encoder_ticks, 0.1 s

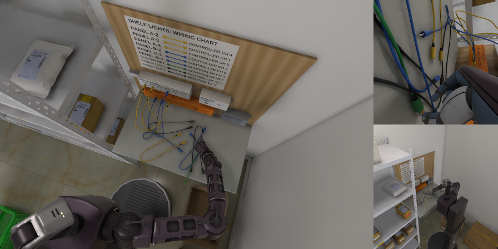R joints 59 72 -84 89 123 -22 -106, 524 -329 887, 60 -14 -79, 22 97 0, 10, tips 13 23 104, 13 55 105, 5 36 62, -9 34 55, -18 33 50. Torso joints 698. Base. Camera 250 -314 1977, 31 10 -94, 31 -95 1
2714,2871,1089,3064,3452,1796,845,10,13,23,104,13,55,105,5,36,62,-9,34,55,-18,33,50,698,0,0,2048

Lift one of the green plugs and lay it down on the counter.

2677,2849,1111,3029,3481,1804,801,1,13,27,103,13,52,104,5,36,62,-9,33,55,-17,33,50,698,0,0,2048
